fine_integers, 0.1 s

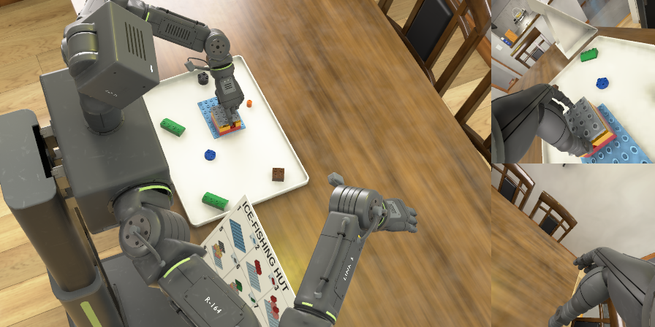R 489 -296 1196, 0 0 -100, 100 0 0, 81, tips 13 -10 103, 18 89 104, 3 90 105, -11 90 102, -24 88 86. L 384 271 830, 1 0 -100, -5 100 0, 41, tips 13 -3 105, 13 -75 106, 5 -38 52, -9 -36 47, -18 -35 43. Base. Camera 21 -676 2377, 20 44 -88, 93 -36 3
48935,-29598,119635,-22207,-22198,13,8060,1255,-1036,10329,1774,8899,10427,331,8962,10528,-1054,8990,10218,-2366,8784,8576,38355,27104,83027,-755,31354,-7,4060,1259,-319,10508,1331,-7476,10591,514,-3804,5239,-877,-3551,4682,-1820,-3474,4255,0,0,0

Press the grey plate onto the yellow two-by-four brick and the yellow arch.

48952,-29615,119610,-22199,-22191,4,8060,1252,-1034,10329,1776,8898,10428,330,8961,10529,-1056,8989,10218,-2367,8783,8577,38388,27063,82960,-774,31353,-11,2565,1284,-1287,10529,1310,-6587,10619,514,-3806,5231,-897,-3572,4653,-1785,-3472,4252,-18,-6,0
